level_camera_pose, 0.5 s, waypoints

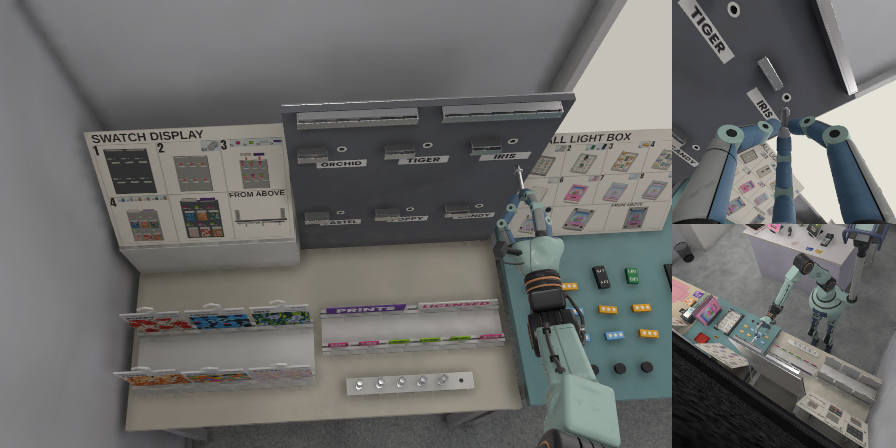R 348 931 475, -6 1 100, 87 -49 6, 9, tips 0 -13 146, 11 7 145, -10 6 145. Base. Camera 1425, 0 91 41, 100 0 0
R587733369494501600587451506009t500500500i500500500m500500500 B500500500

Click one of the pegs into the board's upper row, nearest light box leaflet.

R587732377492500600587451507000t500517490i480488486m520487486
